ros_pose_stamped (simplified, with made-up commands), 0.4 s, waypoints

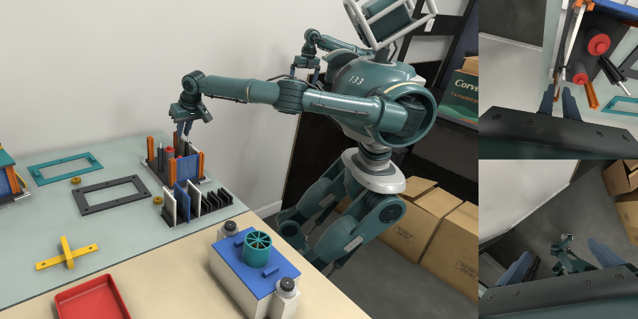R 101 -469 217, 0 0 -100, -98 -18 0, 110. L 642 -44 129, 16 -28 -94, 86 51 0, 17. Base. Camera 610 972 613, -15 -86 -49, -99 11 11
right_pose: {position: {x: 0.1014, y: -0.4688, z: 0.2166}, orientation: {x: 0.767, y: -0.642, z: 0.001, w: 0.001}}
right_gripper: {position: 0.1100}
left_pose: {position: {x: 0.6416, y: -0.0440, z: 0.1293}, orientation: {x: 0.490, y: 0.856, z: -0.083, w: 0.144}}
left_gripper: {position: 0.0166}
base: {forward: 0.0000, left: 0.0000, turn_left: 0.000}

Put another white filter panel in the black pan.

right_pose: {position: {x: 0.1023, y: -0.4689, z: 0.2169}, orientation: {x: 0.767, y: -0.642, z: 0.002, w: 0.001}}
left_pose: {position: {x: 0.6052, y: -0.0097, z: 0.1893}, orientation: {x: 0.494, y: 0.862, z: -0.055, w: 0.095}}
base: {forward: 0.0005, left: -0.0002, turn_left: 0.000}
